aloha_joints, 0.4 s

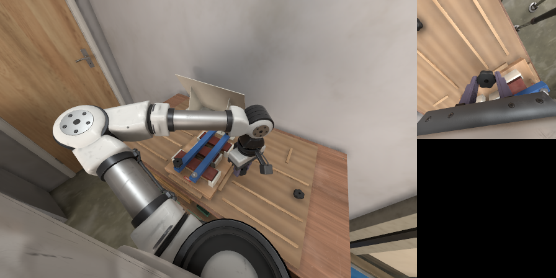R joints -74 107 77 140 69 85 -119, 538 -2 150, 1 -1 -100, -79 62 -1, 37. Torso joints 617. Base. Camera 246 25 590, 66 22 -72, 32 -95 0
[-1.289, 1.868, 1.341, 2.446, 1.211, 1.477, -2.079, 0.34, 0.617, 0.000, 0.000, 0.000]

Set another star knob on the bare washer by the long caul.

[-1.689, 1.903, 1.239, 2.460, 1.111, 1.509, -2.499, 0.25, 0.618, 0.000, 0.000, 0.000]
